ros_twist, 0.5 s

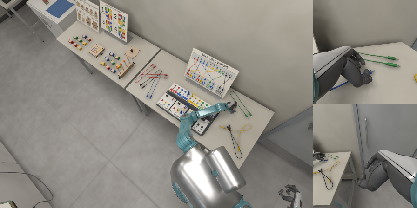R 380 -321 1059, 6 71 -70, 100 -8 0, 9, tips 17 30 106, 18 64 108, 6 44 74. L 630 247 853, 26 -54 -80, -90 -44 0, 9, tips 17 -30 106, 18 -64 108, 6 -43 74. Base. Camera -99 71 2387, 13 39 -91, 80 -58 -13

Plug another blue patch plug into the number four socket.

right_twist: {linear: {x: 0.000, y: 0.000, z: 0.000}, angular: {x: 0.00, y: 0.00, z: 0.00}}
right_gripper: {position: 0.009}
right_thumb: {thumb_x: 0.000, thumb_y: 0.000, thumb_z: 0.000}
right_index: {index_x: 0.000, index_y: 0.000, index_z: 0.000}
right_middle: {middle_x: 0.000, middle_y: 0.000, middle_z: 0.000}
left_twist: {linear: {x: 0.002, y: -0.008, z: -0.066}, angular: {x: 0.00, y: 0.00, z: 0.00}}
left_gripper: {position: 0.009}
left_thumb: {thumb_x: 0.000, thumb_y: 0.000, thumb_z: 0.000}
left_index: {index_x: 0.000, index_y: 0.000, index_z: 0.000}
left_middle: {middle_x: 0.000, middle_y: 0.000, middle_z: 0.000}
cmd_vel: {linear: {x: 0.000, y: 0.000}, angular: {z: 0.000}}
